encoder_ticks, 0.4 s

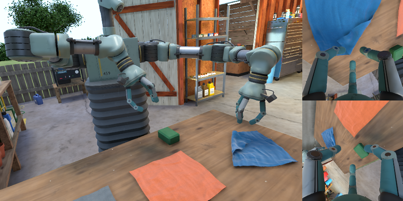R joints 102 13 -95 118 -128 75 62, 433 109 206, 30 42 -85, -80 -37 -47, 67, tips 0 -41 146, 36 21 147, -36 21 147. L joints 81 63 -80 71 -117 109 -93, 509 466 105, -3 -23 -97, 41 -89 20, 41, tips 0 29 147, 25 -14 147, -25 -14 147. Torso joints 441. Camera 1052 -10 428, -93 19 -33, 22 97 -8
3212,2194,969,3392,593,2900,2758,67,0,-41,146,36,21,147,-36,21,147,2965,2763,1138,2860,722,3292,991,41,0,29,147,25,-14,147,-25,-14,147,441

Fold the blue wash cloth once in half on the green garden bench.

3163,2211,927,3370,623,2750,2486,67,0,-41,146,36,21,146,-36,21,147,2952,2765,1117,2914,656,3249,1034,42,0,29,147,25,-14,146,-25,-14,147,441
